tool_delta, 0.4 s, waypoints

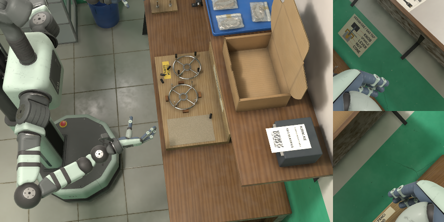R -135 1384 665, 41 -9 91, 91 11 -40, 81, tips 13 -10 103, 18 89 104, 3 90 105, -11 90 102. L -175 1309 1226, 75 -7 -66, -66 -12 -74, 81, tips 13 10 103, 18 -89 104, 3 -89 105, -11 -90 102. Base. Camera 1634, -3 89 46, 100 3 0

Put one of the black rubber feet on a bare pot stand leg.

R499503496500500500500 L500503504500500500500 B516425499
